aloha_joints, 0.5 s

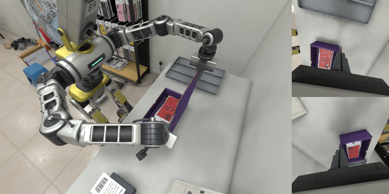R joints 101 27 -93 55 -60 84 -61, 580 -128 170, 0 44 -90, -100 0 0, 2. L joints 110 25 -103 49 -71 97 -66, 581 222 197, 0 -5 -100, 100 0 0, 2. Torso joints 315. Base. Camera 658 -345 702, -37 50 -78, 84 54 -4
[1.912, 0.436, -1.790, 0.863, -1.239, 1.696, -1.148, 0.02, 1.762, 0.466, -1.626, 0.963, -1.052, 1.473, -1.067, 0.02, 0.315, 0.000, 0.000, 0.000]

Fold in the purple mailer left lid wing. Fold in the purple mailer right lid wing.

[1.965, 0.503, -1.847, 1.027, -1.198, 1.642, -0.777, 0.00, 1.820, 0.603, -1.685, 1.279, -1.120, 1.288, -0.629, 0.00, 0.315, 0.000, 0.000, 0.000]
